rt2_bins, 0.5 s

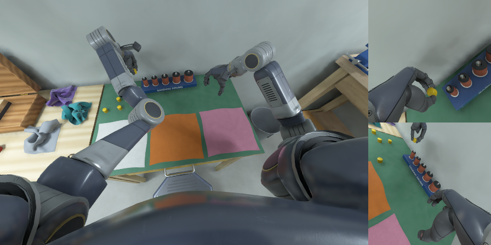R 506 -210 962, 0 0 -100, 87 49 0, 70, tips 15 4 125, 24 89 125, 6 89 125, -10 40 66, -22 39 59. L 692 176 957, 0 -1 -100, -100 8 0, 12, tips 15 -33 124, 24 -61 125, 7 -60 125, -10 -42 56, -22 -41 51. Base. Head -8 61. Camera 99 -11 1394, 48 -7 -87, -14 -99 0

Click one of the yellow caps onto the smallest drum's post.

0 128 128 128 128 128 128 69 128 128 128 128 128 128 128 128 128 128 128 128 128 128 128 129 102 108 129 128 118 255 128 128 128 128 128 128 128 128 128 128 128 128 128 128 128 128 128 128 128 128
